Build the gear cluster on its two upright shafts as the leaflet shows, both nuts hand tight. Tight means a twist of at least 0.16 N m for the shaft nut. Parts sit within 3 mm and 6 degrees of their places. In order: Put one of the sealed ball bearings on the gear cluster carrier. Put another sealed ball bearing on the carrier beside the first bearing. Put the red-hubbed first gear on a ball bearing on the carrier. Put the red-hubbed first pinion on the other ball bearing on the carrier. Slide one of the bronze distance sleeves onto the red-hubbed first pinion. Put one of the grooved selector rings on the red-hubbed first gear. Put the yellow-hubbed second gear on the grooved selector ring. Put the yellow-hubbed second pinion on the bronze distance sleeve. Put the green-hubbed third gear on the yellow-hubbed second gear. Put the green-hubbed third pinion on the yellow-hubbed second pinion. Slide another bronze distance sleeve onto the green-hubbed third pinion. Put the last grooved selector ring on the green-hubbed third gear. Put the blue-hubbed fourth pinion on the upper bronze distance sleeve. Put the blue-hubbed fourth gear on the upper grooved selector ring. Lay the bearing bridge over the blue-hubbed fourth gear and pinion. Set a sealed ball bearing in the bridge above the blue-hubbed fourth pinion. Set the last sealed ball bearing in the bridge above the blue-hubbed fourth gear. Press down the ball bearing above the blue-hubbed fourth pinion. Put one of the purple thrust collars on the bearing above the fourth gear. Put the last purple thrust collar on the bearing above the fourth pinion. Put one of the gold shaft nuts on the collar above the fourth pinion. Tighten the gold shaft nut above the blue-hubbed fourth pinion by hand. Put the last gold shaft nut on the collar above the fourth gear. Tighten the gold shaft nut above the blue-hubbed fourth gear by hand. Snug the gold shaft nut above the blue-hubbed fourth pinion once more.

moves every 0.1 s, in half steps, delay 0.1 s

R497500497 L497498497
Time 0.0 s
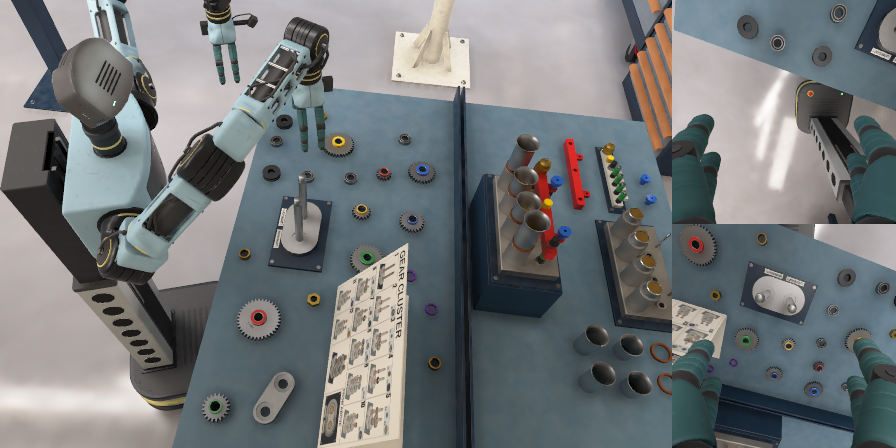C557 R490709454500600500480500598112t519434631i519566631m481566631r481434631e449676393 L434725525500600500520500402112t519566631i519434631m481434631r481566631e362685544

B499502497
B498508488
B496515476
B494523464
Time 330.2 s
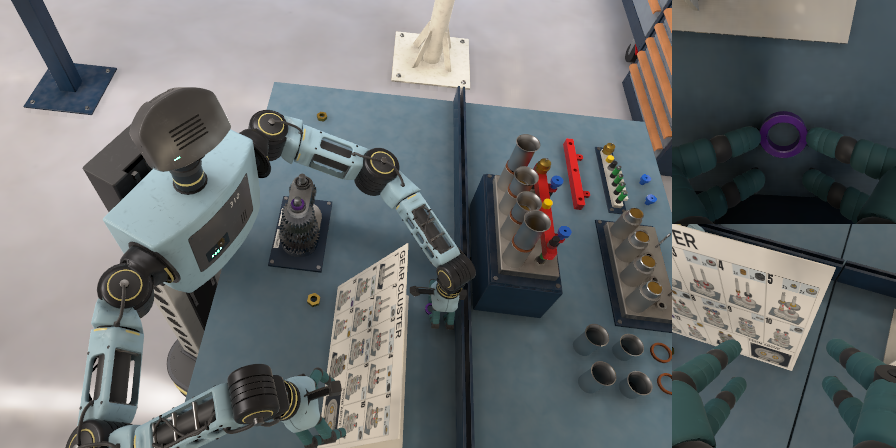C557 R502738306549586510520501402070t519457630i519543631m481543631r481458631e410729288 L577816389500600500506500600030t519522609i519476609m481478609r481521609e531742448

Lm500505500r500495500
Lm500505500r500495500
Lm500505500r500495500
Lm500505500r500495500
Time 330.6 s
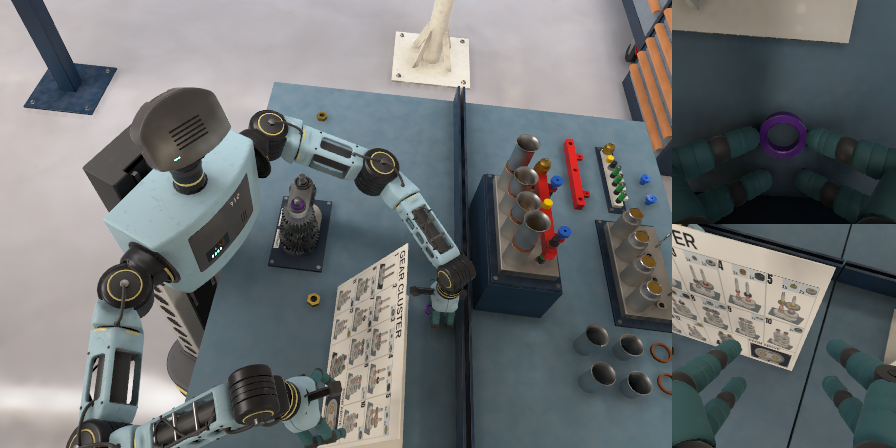C557 R502738306549586510520501402070t519457630i519543631m481543631r481458631e410729288 L577816389500600500506500600031t518523609i519476608m481484609r481516609e531742448

Li500500501m500505501r500495501
Lm500505501r500495501
Lm500505501r500495501
Lm500505500r500495500
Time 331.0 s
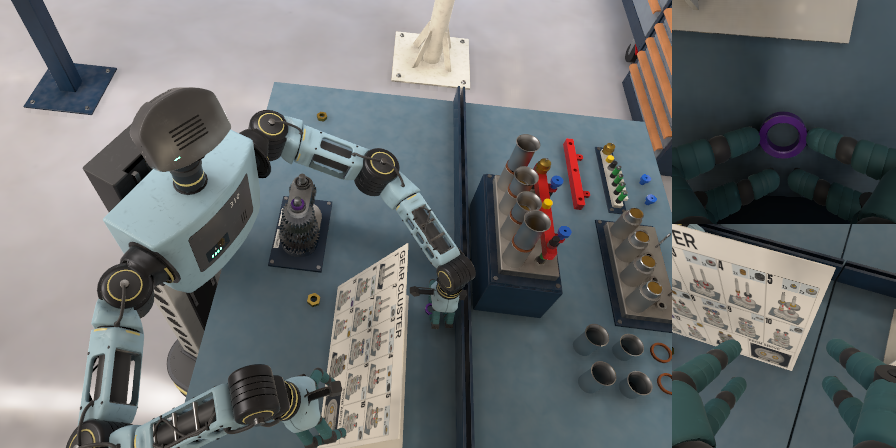C557 R502738306549586510520501402070t519457630i519543631m481543631r481458631e410729288 L577816389500600500506500600031t518523609i519476608m481490609r481510609e531742448

Lm500503500r500497500
Lt500496498i500507497m500504496r500496496
Lt500492495i500513493m500509491r500491491
Lt500489493i500517490m500513488r500487488
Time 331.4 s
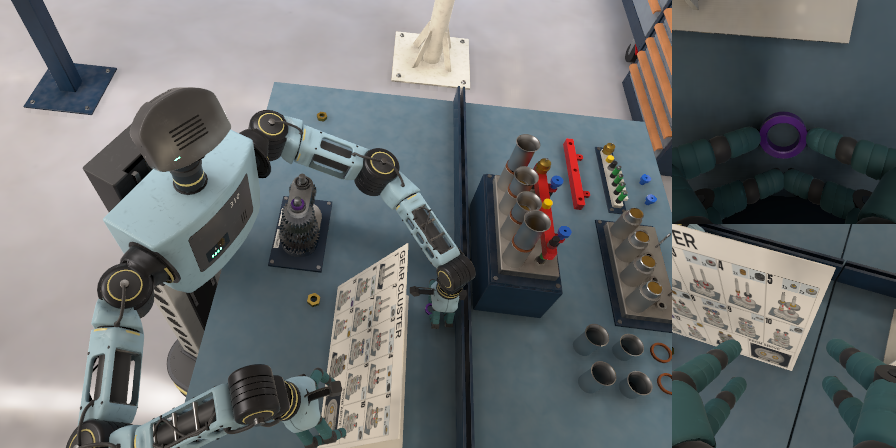C557 R502738306549586510520501402070t519457630i519543631m481543631r481458631e410729288 L577816389500600500506500600029t518522608i519477608m481494608r481506608e531742448

Lm500511490r500489490
Lt500490495m500511491r500489491
Li500515492
hold
Lt500492496i500512495m500510492r500490492
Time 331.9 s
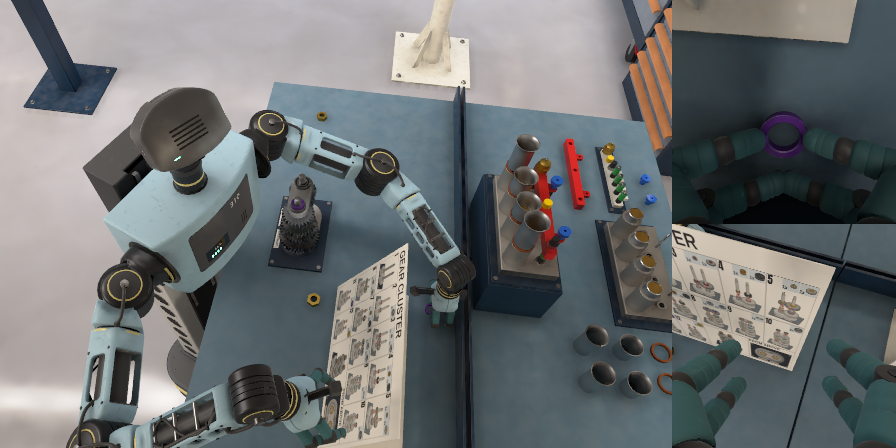C557 R502738306549586510520501402070t519457630i519543631m481543631r481458631e410729288 L577815389500600500506500600022t519519607i519481606m481495607r481505607e531742448

Lt500495497i500509496m500509494r500491494
Lt500493497i500511495m500511493r500489493
hold
L498506504t500492496i500512494m500512491r500488491
L498496504t500491495i500513493m500513489r500487489
L498478505
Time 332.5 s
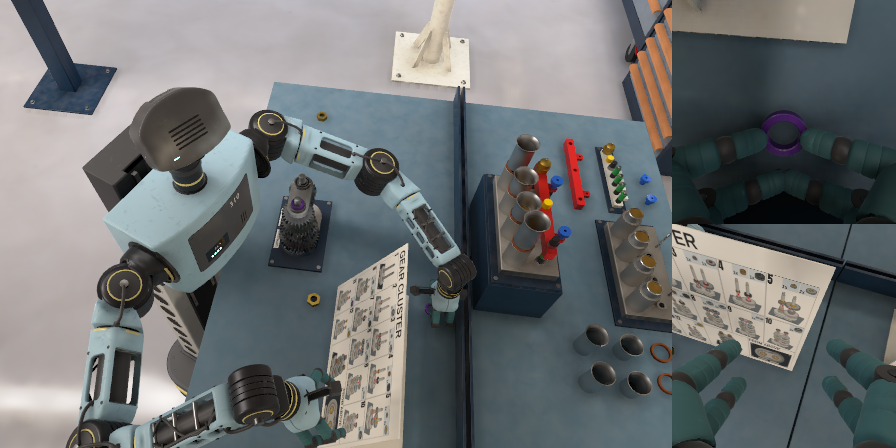C557 R502738306549586510520501402070t519457630i519543631m481543631r481458631e410729288 L577815389500600500506500600021t519518607i519481607m481495608r481505608e531742448

L496440514500504500500e510470526
L492402523500508500500i500515491e514454543
L485374539500512500500e514444563
L481360553500514500500e509442574
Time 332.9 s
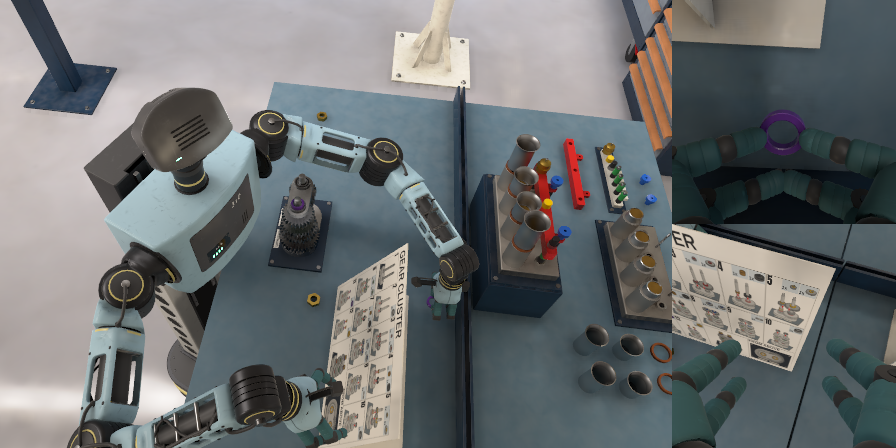C557 R502738306549586511520501402070t519457630i519543631m481543631r481458631e410729288 L576804391500600500509500600021t519518607i519481608m481495608r481505608e532737453

L480356565500516500500e505440577
L478360575501518503500
L473368586501520503500
L470374594501520503500
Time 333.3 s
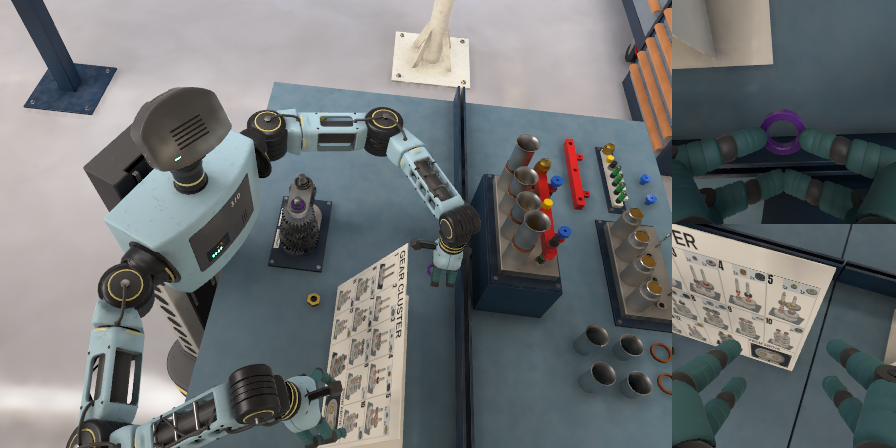C557 R502738306549586511520501402070t519457630i519543631m481543631r481458631e410729288 L573780403501600499519500598021t519518607i519481609m481495608r481505608e533727467

L465388603501522503500i500516489m500514489r500486489
L465406605503524503500
L471434590504522502500
L477460566504518502500
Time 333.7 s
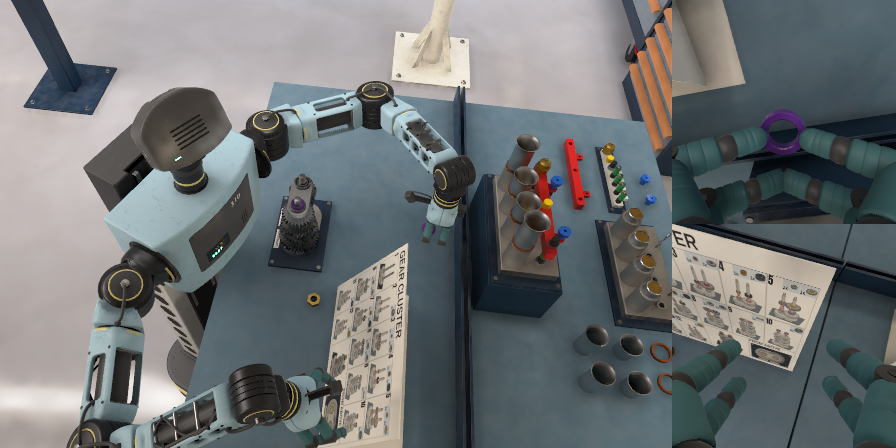C557 R502738306549586511520501402070t519457630i519543631m481543631r481458631e410729288 L567761420501600499532500595021t519518607i519481609m481495608r481505608e529721484

L486482537
L493492516501504503500
hold
hold
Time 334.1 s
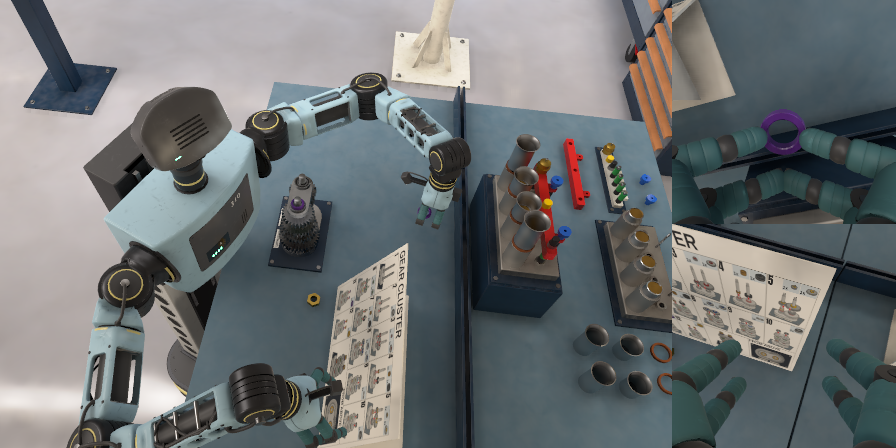C557 R502738306549586510520501402070t519457630i519543631m481543631r481458631e411729288 L565757426501600500537500593021t519518607i519481609m481495608r481505608e526720490

hold
B497500500
B490498500
B479497500
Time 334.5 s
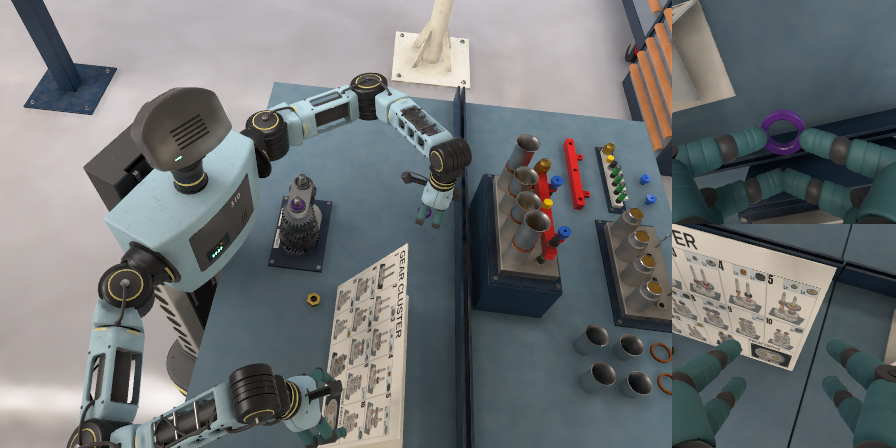C557 R502738306549587510520501402070t519457630i519543631m481543631r481458631e410729288 L565758427500600500537500593021t519518607i519481609m481495608r481505608e526720490

B468495500
B458494500
Lt500492496i500516488m500514488r500486488 B450492500
B443491500
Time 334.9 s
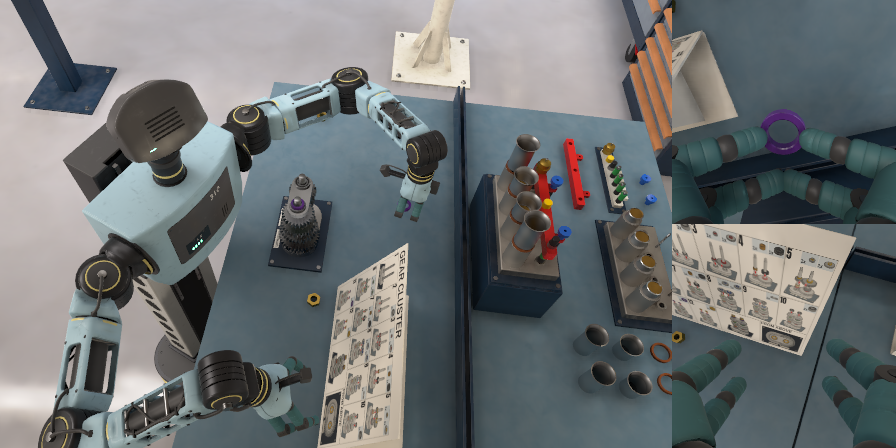C557 R487738312549586510520501402070t519457630i519543631m481543631r481458631e398729293 L550757432500600500537500593021t519518607i519481609m481495608r481505608e514720496

B438491500
B435490500
B435490500
B436490500
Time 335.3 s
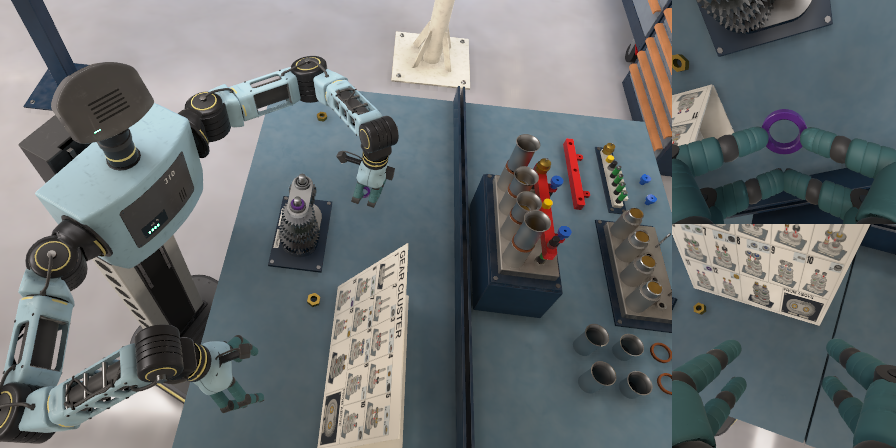C557 R462738322549586510520501402070t519457630i519543631m481543631r481458631e373729302 L525757442500600500537500593021t519519608i519481608m481495608r481505608e489720505

B438491500
B443491501
B450492501
B458494500
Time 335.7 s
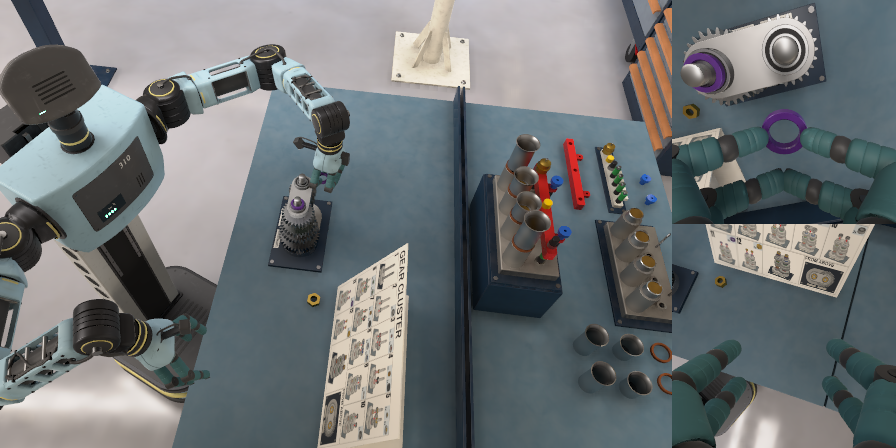C557 R437737332549586510520500402070t519457630i519543631m481543631r481458631e348729312 L500757452501600500537500593021t519519608i519482608m481495608r481505608e464720515

B468495500
B478497500
B489498500
hold
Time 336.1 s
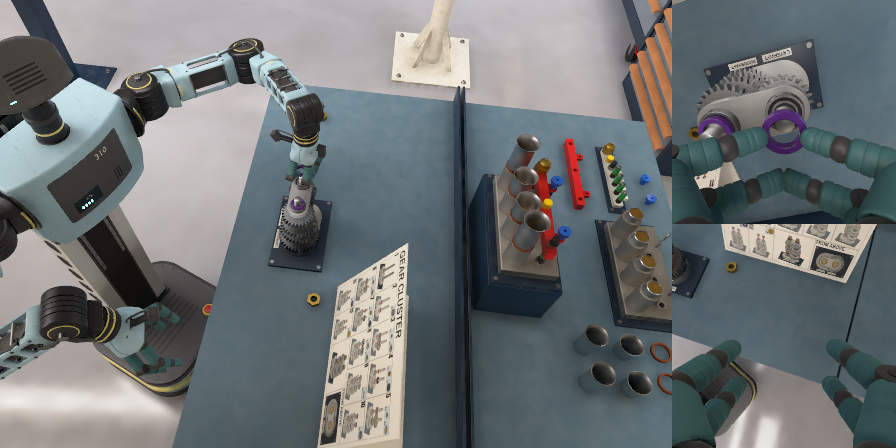C557 R425737336549586510520500402070t519457630i519543631m481543631r481458631e335730318 L488757457501600500537500593021t519519608i519482608m481495608r481505608e450720520

hold
hold
hold
hold
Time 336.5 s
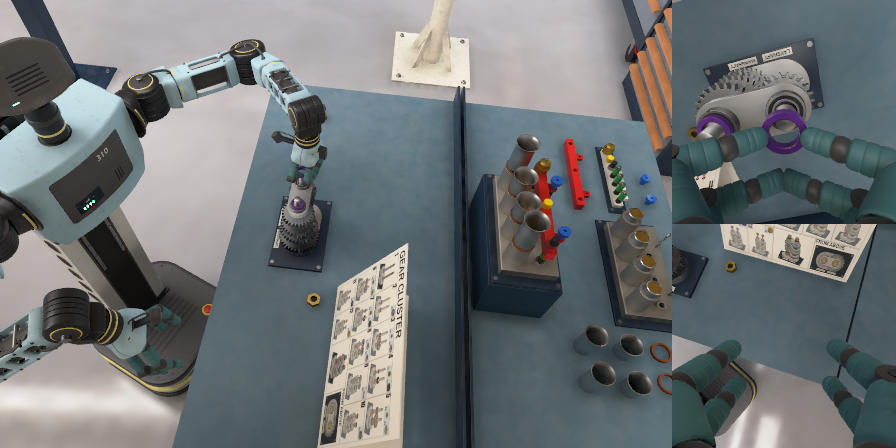C557 R426738336549587511520501402070t519457630i519543631m481543631r481458631e334730318 L489758456500600500537500593021t519519608i519482608m481495608r481505608e449720520

hold
hold
L500500500
hold
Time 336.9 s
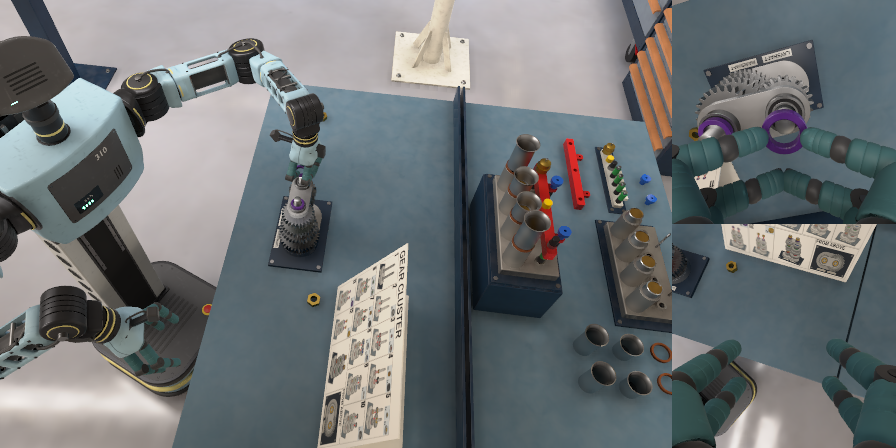C557 R425738336549586510520501402070t519457630i519543631m481543631r481458631e334729318 L488757457500600500537500593021t519519608i519482608m481495608r481505608e449720520

hold
hold
L497504501
L502512501
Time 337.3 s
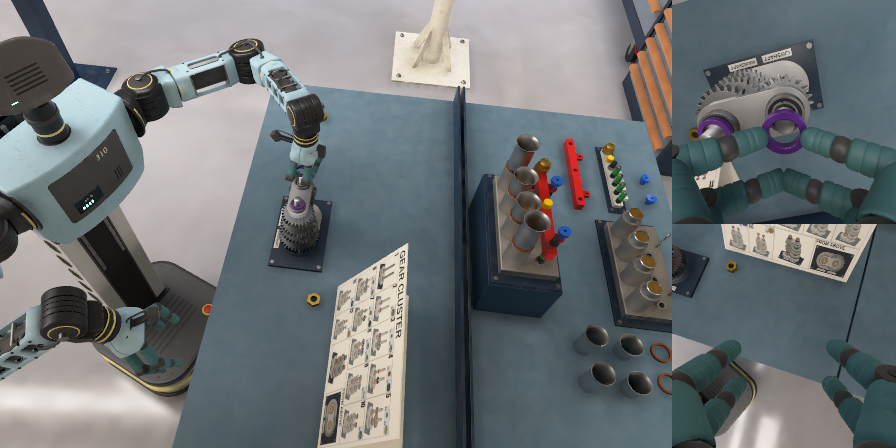C557 R425738336549586510520501402070t519457630i519543631m481543631r481458631e334729318 L488757457500600500537500593021t519519608i519482608m481495608r481505608e449720520

L503526499
L503536499
L500540500
L499536502
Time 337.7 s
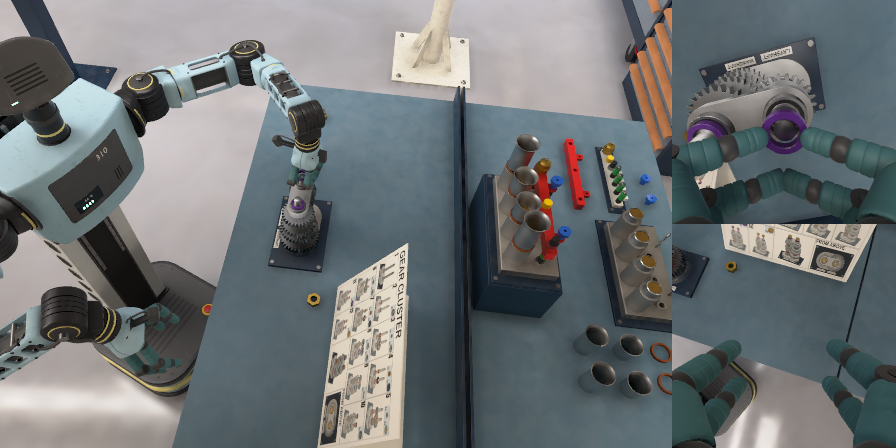C557 R425738336549586511520501402070t519457630i519543631m481543631r481458631e334729318 L489762456500600500537500593021t519519608i519482608m481495608r481505608e449721520

L499528502
L499518502t500493495i500512491m500511491r500489491
L497510501t500497498i500504497m500504497r500496497
Lt500501500i500499500m500499500r500501500
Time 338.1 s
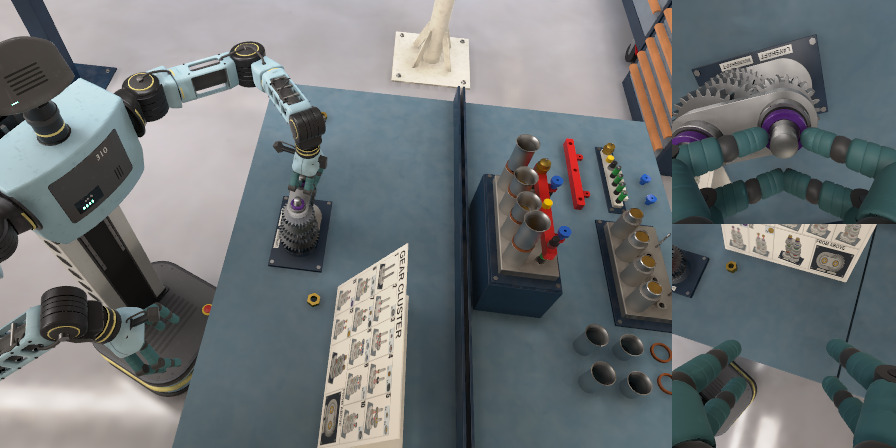C557 R425738336549586510520501402070t519457630i519543631m481543631r481458631e334729318 L489767457500600500537500593021t519519608i519482608m481495608r481505608e449723521

Lt500503500i500496500m500497500r500503500
Lt500505501i500495501m500495500r500505500
Lt500513507i500485508m500480502r500520502
Lt500514508i500484510m500481503r500519503
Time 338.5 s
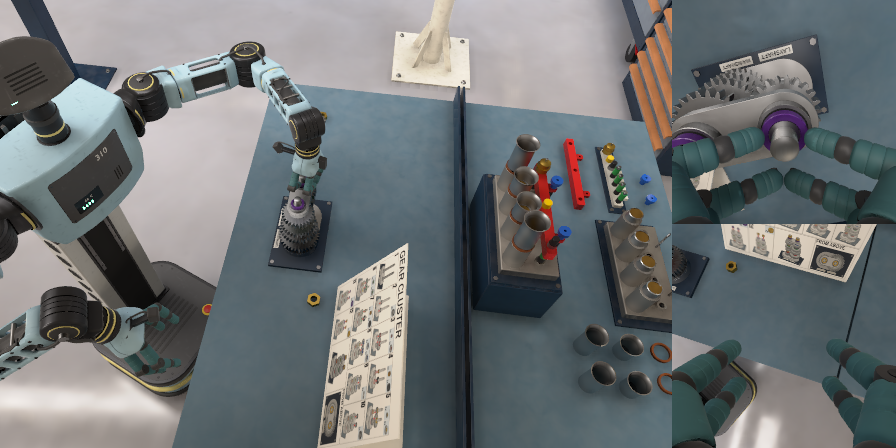C557 R425738336549586510520501402070t519457630i519543631m481543631r481458631e334729318 L489768457500600500537500593029t519523609i519478609m481490609r481509609e449723521

Lt500508505i500492505
Lt500498498i500502498
Lr500503500
Li500504497
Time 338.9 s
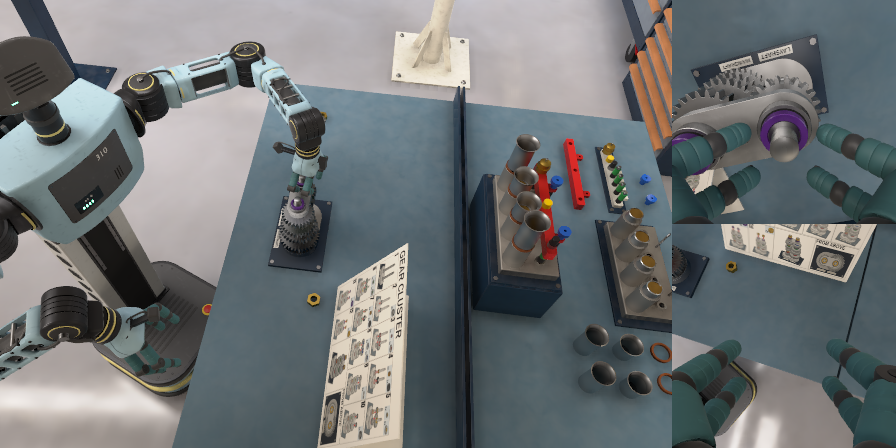C557 R425738336549586510520501402070t519457630i519543631m481543631r481458631e334729318 L489768457500600500537500593044t519530614i519470614m481474612r481526612e449723521

Lt500499499
L498496499i500501499
L498488499
L497478501
L497466501
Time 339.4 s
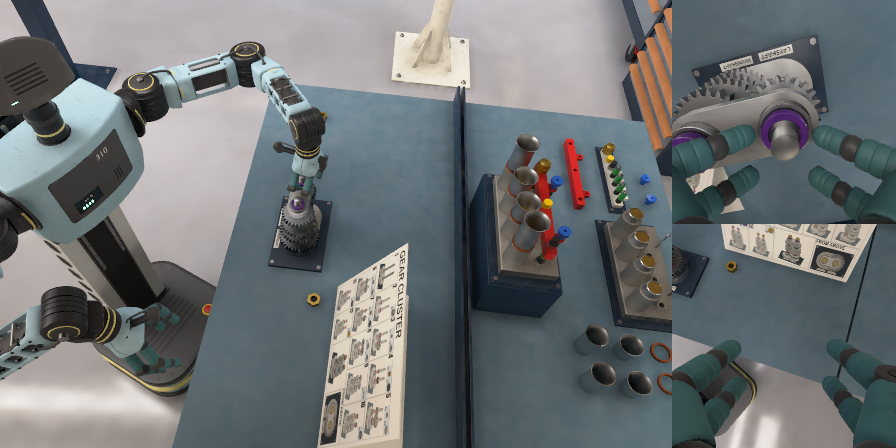C557 R425738336549586510520501402070t519457630i519543631m481543631r481458631e334729318 L489767456500600500537500593039t519528612i519472612m481473612r481527612e449723521

L497460501
L497462501
L499468502
L497480501
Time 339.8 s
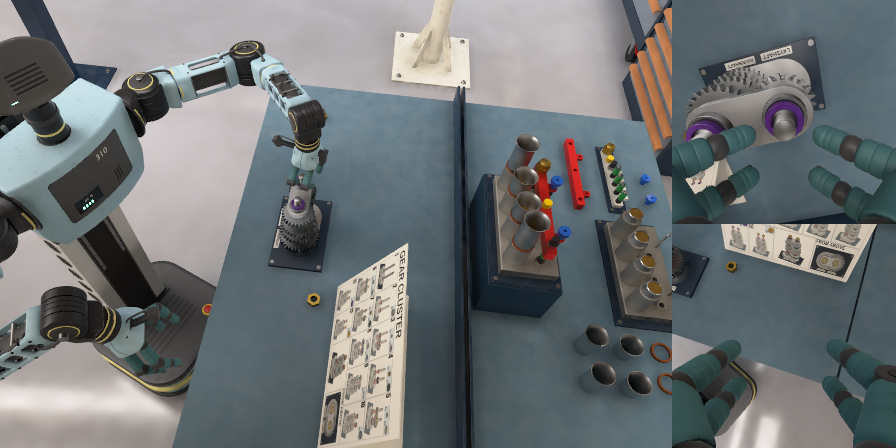C557 R425738336549586510520501402070t519457630i519543631m481543631r481458631e334729318 L489761457500600500537500593039t519528612i519473612m481473612r481527612e449722520

hold
hold
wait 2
Lt500505506i500495506m500495506r500505506
Lt500516515i500483515m500483515r500517515
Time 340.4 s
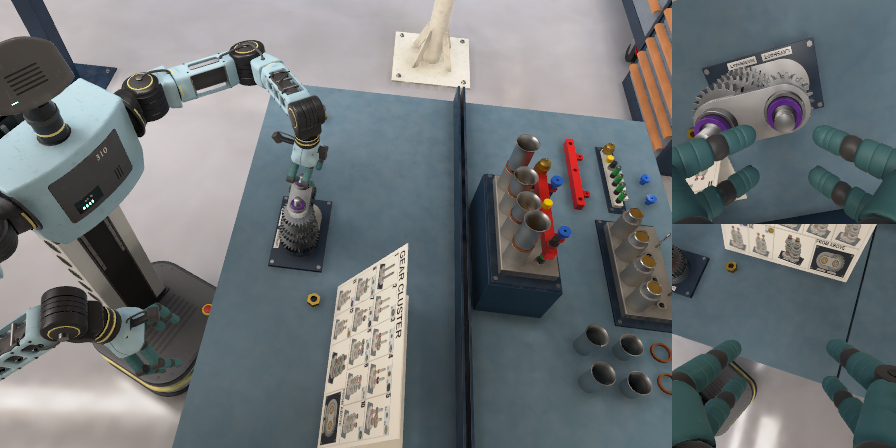C557 R425738336549586510520501402070t519457630i519543631m481543631r481458631e334729318 L489758457500600500537500593039t519528612i519473612m481473612r481527612e449721520

Lt500529517i500470518m500470518r500530518
Lt500531512i500471514m500471514r500529514
Lr500519507
Li500488501m500487501r500513501
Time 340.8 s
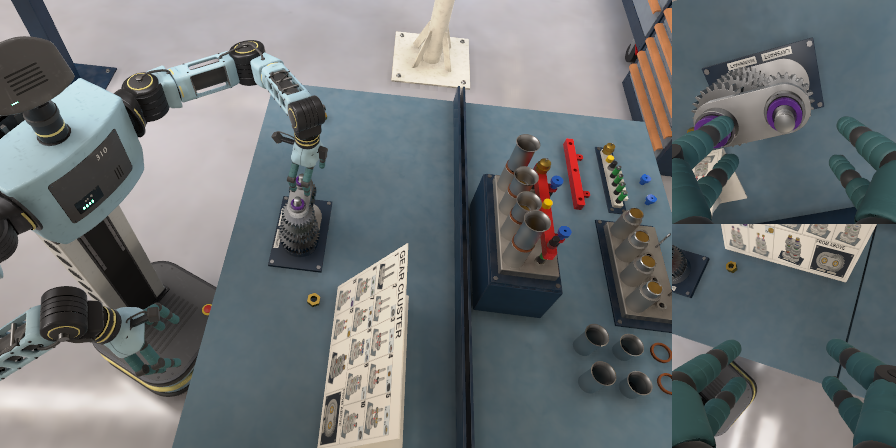C557 R425738336549586510520501402070t519457630i519543631m481543631r481458631e334729318 L489758457500600500537500593094t519556630i519446630m481447630r481554630e449721520

Lt500503500
Lr500504499
L500498500
L504492500500496500500
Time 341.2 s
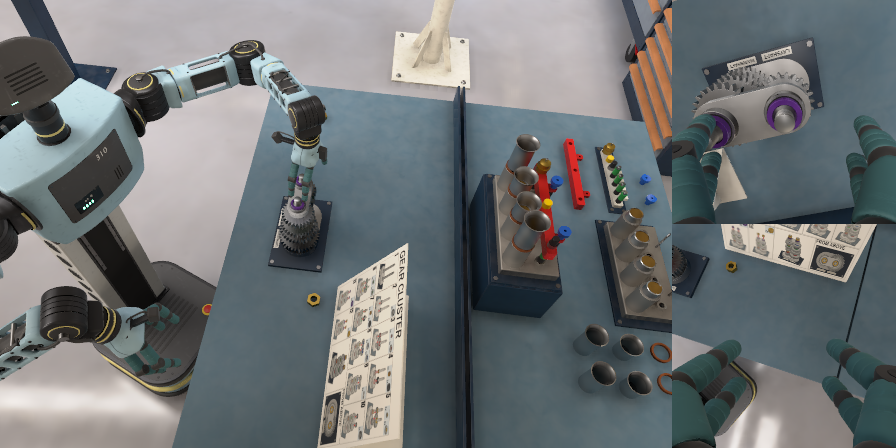C557 R425738336549586510520501402070t519457630i519543631m481543631r481458631e334729318 L489758457500600500537500593112t519566631i519435631m481434631r481566631e449721520

L512482499500488500500
L530472496500470500500
L549468489500448500500
L564472480500430500500e521482444
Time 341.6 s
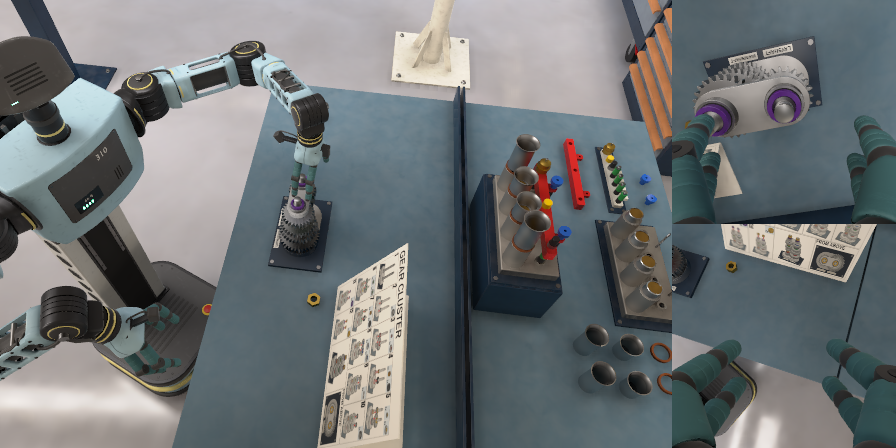C557 R425738336549586510520500402070t519457630i519543631m481543631r481458631e334729318 L492756456500600500530500595112t519566631i519434631m481434631r481566631e450720518

L567482473500418500500t500494500i500506500m500506500r500493500e524482432
L564496465501412498500t500488500i500512500m500512500r500487500e520486430
L555510459501408498500t500489500i500512500m500512500r500488500
L546524450502408496500t500489500i500511500m500511500r500488500
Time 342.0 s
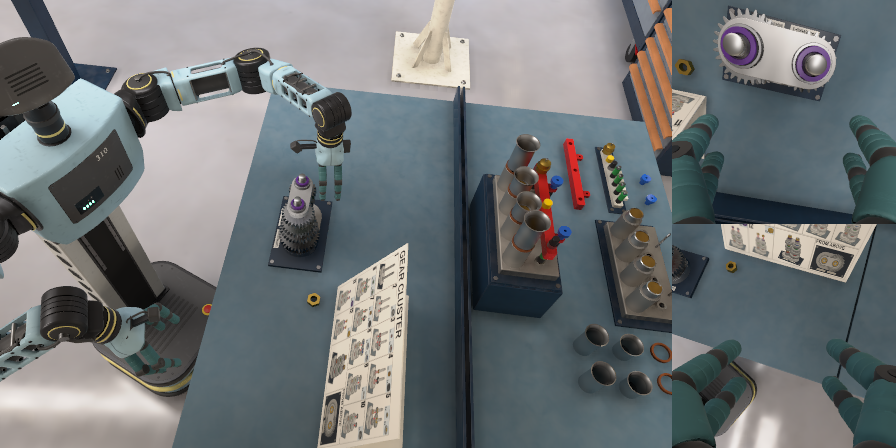C557 R425738336549586510520500402070t519457630i519543631m481543631r481458631e334730318 L503753452499600500484500599104t519560632i519440631m481439632r481560631e454717507

L536534444502408496500t500489500i500511500m500511500r500488500
L526544437500410496500t500489500i500511500m500511500r500488500
L517552431499410497500t500489500i500511500m500511500r500488500
L506560426499410497500t500489500i500511500m500511500r500488500
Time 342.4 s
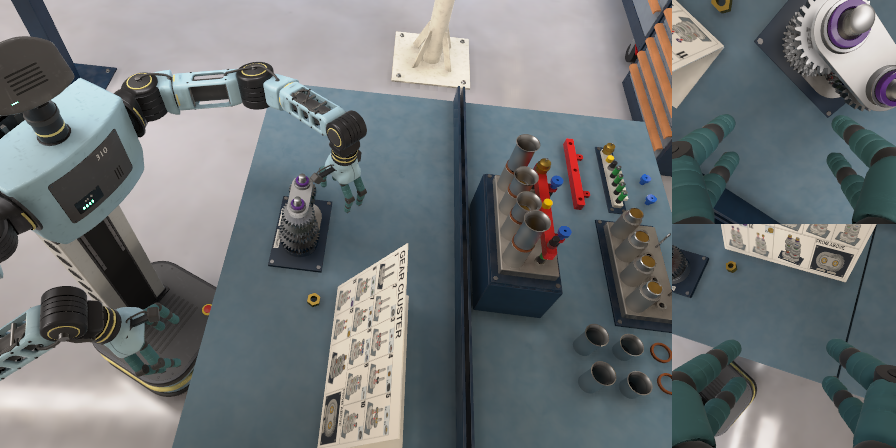C557 R425738336549586510520500402070t519457630i519543631m481543631r481458631e334729318 L511758442499600501434499575076t519546632i519453631m481453632r481546631e457718494

L497564422499408497500t500489500i500511500m500511500r500488500
L485570419499408497500t500496500i500510500m500510500r500495500e497524437
L477574418499408497500t500495500i500505500m500504500r500495500
L466576415499410497500t500499499i500501499r500499499
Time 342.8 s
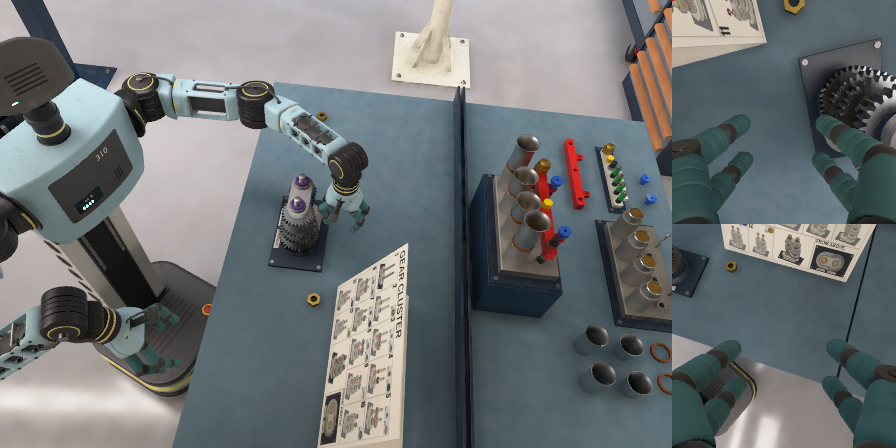C557 R425738336549586510520501402070t519457630i519543631m481543631r481458631e334729318 L511769428499600500404499528052t519534632i519466632m481465632r481533631e457722482

L457576415499410497500t500494499i500506499m500506499r500492499
L448574416499410497500t500499500i500501500m500501500r500499500
L441572417498410499500t500495499i500508499m500508498r500493499
L433568420498412499500t500501500i500499500m500501500r500502500
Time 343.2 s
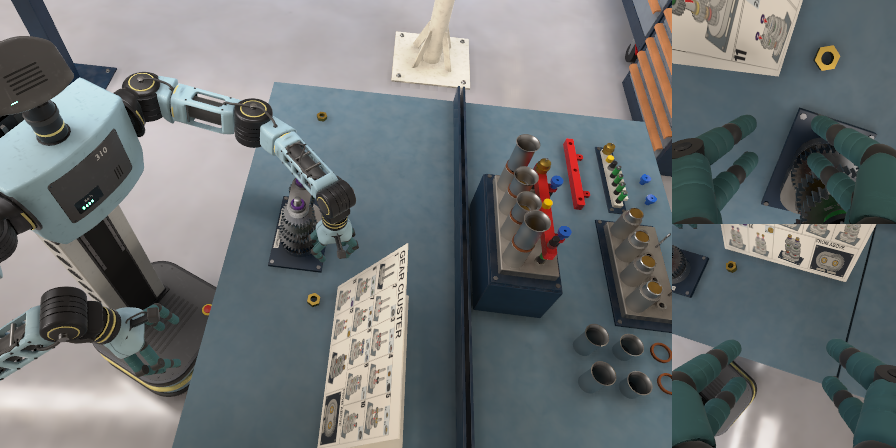C557 R425738336549586510520501402070t519457630i519543631m481543631r481458631e333729318 L505782413500600501404500473044t519530631i519470631m481469631r481529631e455728472

L430560425498418499500i500499500m500499500e483528455
L440546443498434499500e488518464
L458532462498454499500m500498500
L477516483498474499500
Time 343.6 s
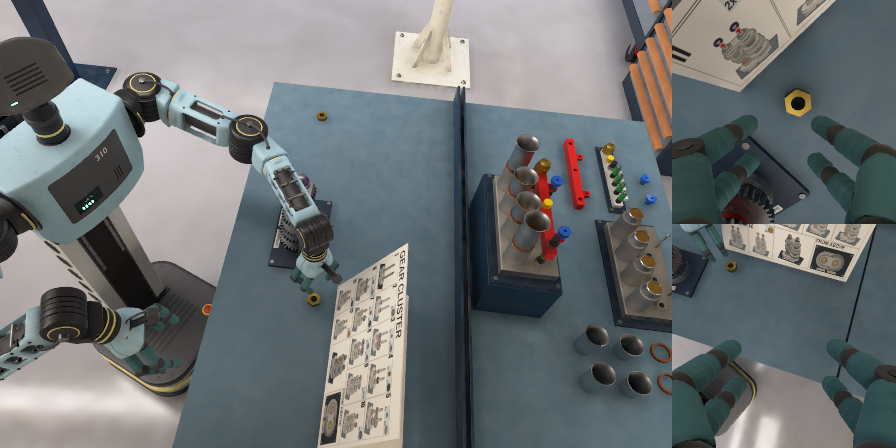C557 R425738336549586511520501402070t519457630i519543631m481543631r481458631e333729318 L493794399500600500428500430044t519530631i519470631m481470631r481530631e452733464

hold
hold
L498498504
hold
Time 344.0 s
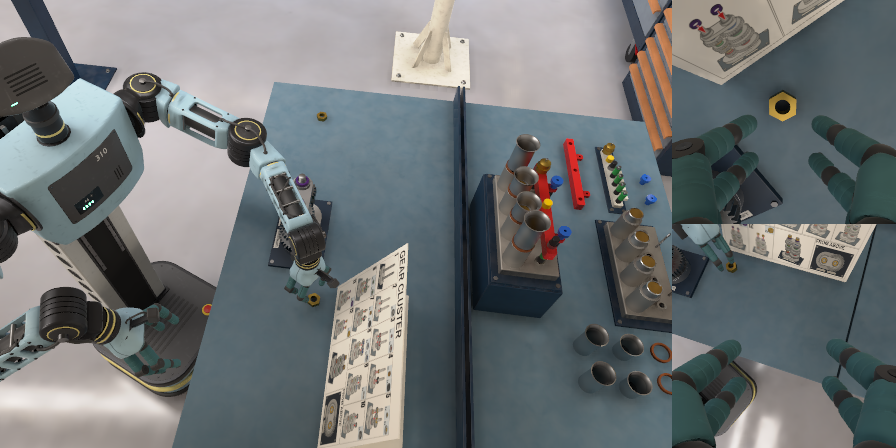C557 R425738336549586511520501402070t519457630i519543631m481543631r481458631e334729318 L491796397500600500437500422044t519530631i519470631m481469631r481530631e451734463

hold
hold
L498498504
L498498505
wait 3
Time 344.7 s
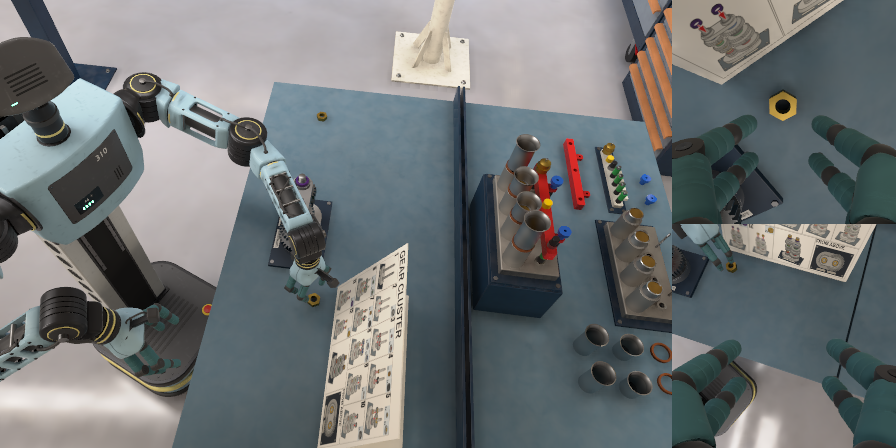C557 R425738336549586511520501402070t519457630i519543631m481543631r481458631e334729318 L490796397500600500437500423044t519530631i519470631m481469631r481530631e451734464

L498508504
L498520504
L498542505502500501500
L498558505
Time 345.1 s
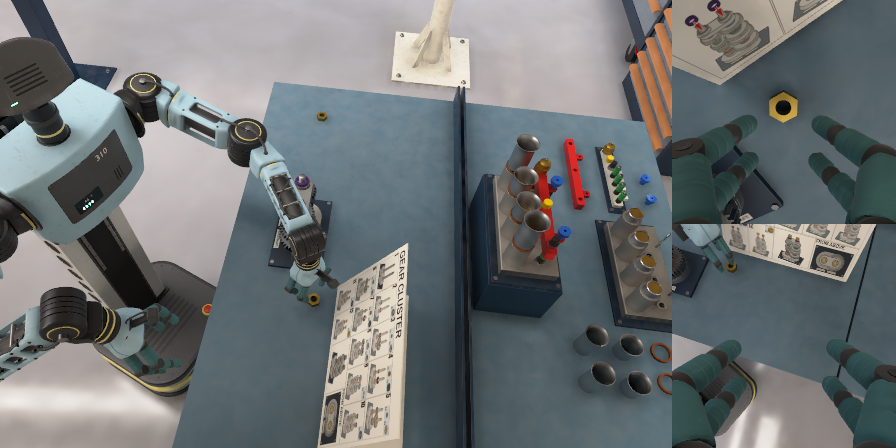C557 R425738336549586511520501402070t519457630i519543631m481543631r481458631e334729318 L491798397500600500437500423044t519530631i519470631m481469631r481530631e451735463

L499560506
L498552505t500494500i500506500m500506500r500495500
L498536504t500488500i500512500m500512500r500489500
L498522504t500488500i500512500m500512500r500489500
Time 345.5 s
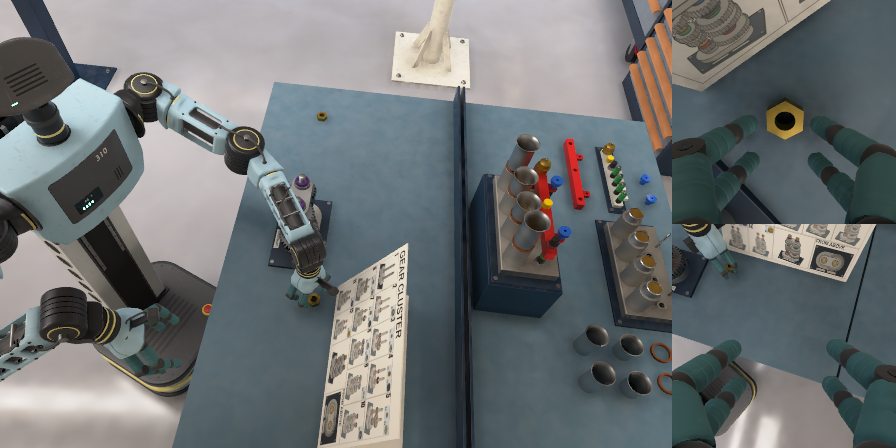C557 R425738336549586511520501402070t519457630i519543631m481543631r481458631e334729318 L491808398500600501437500423039t519527631i519473631m481472631r481528631e449739461

Lt500489500i500511500m500512500r500489500
L498502504t500498499i500504498m500502499r500498499
Lt500494497i500512496m500507497r500493497
Lt500489495i500520492m500512494r500488494
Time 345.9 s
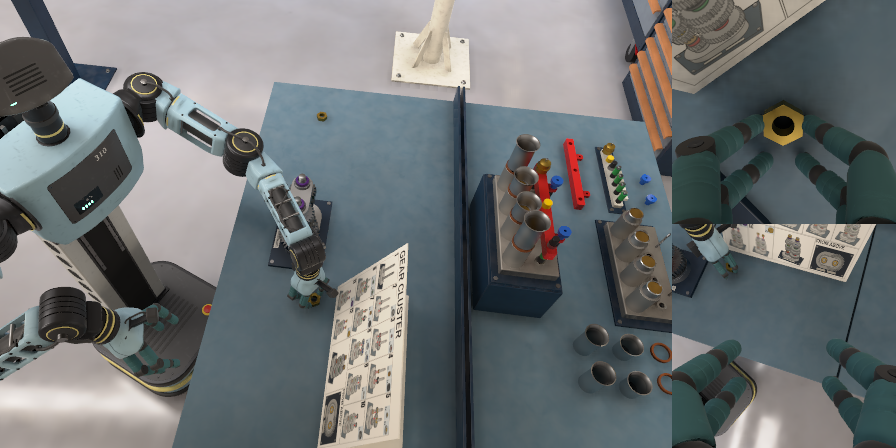C557 R425738336549586511520501402070t519457630i519543631m481543631r481458631e334729318 L490810398500600500437500423028t519522631i519477632m481482631r481518630e449741460

Lm500513494r500487494
Lt500486495i500521492m500511495r500489496
Lt500486496m500506498r500495499
hold
Lm500503499
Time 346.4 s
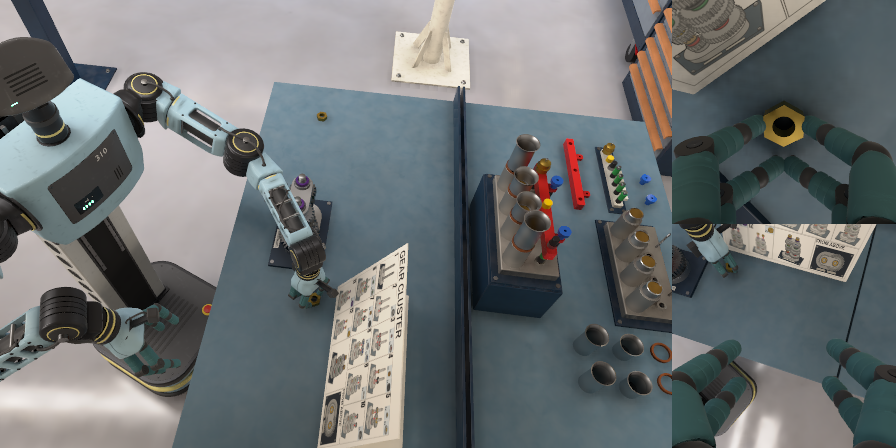C557 R425738336549586511520501402070t519457630i519543631m481543631r481458631e334729318 L491810398500600501437500423026t519521631i519478631m481494626r481507626e449741461

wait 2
L498490504
L501476507499498502500
L513452515499496502500
L526428525499492502500
L543408541500488500500
